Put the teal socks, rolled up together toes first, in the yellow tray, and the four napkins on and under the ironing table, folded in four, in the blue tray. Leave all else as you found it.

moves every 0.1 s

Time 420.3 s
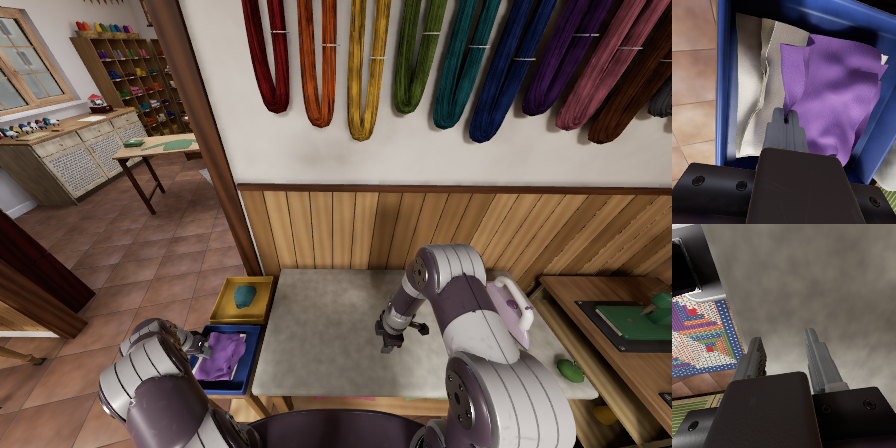C538 R538692336493600503500497600044e544569308 L375733342524596510597475500003e399626303

hold
hold
R502501498 L502502498501500500490
L502505499501500501519
L500504498500500502500
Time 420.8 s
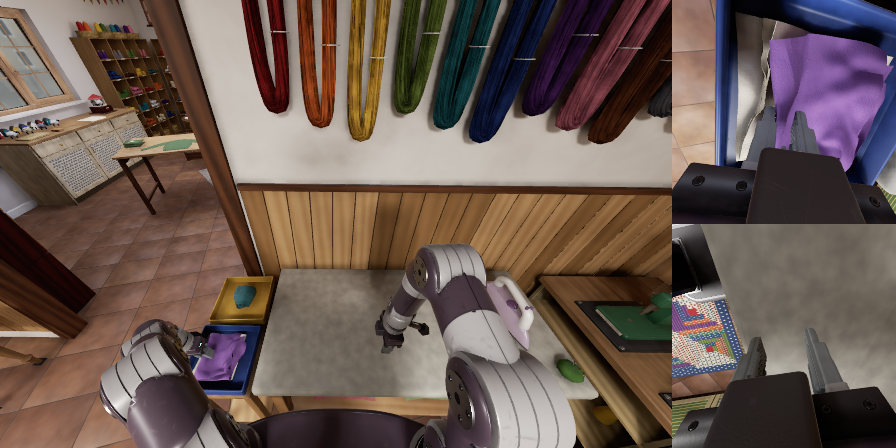C538 R538692336493600503500497600044e545569308 L375735342524597511597476500022e399627302

L497501498500500502525
L495499498500500503500
L495499499500500505500
L497498499501500504500
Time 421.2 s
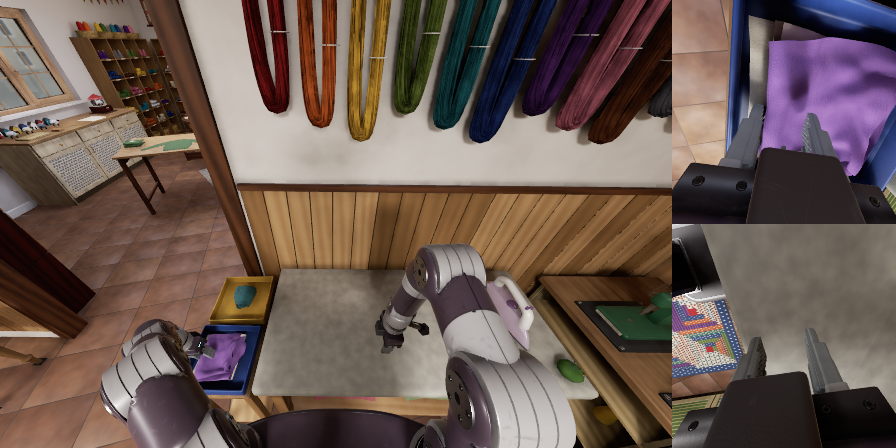C538 R538692336493600503500497600044e545569308 L372735342519598510598481500044e399628303

L499497498501500503500
L500490497500500502500
L501483498500500502500
L502479498500500502500
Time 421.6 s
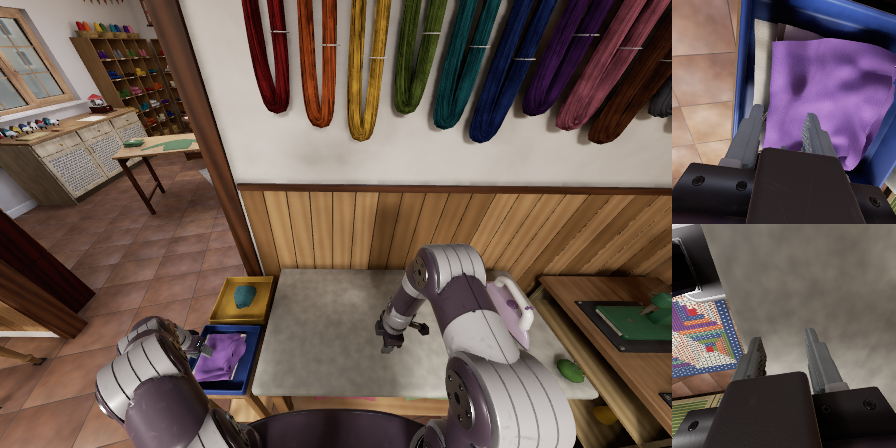C538 R538692336493600503500497600044e545569308 L371731342516598511599484500044e399623302

L502479498500500502500
L502479498
L502481498500500501500
L502488498
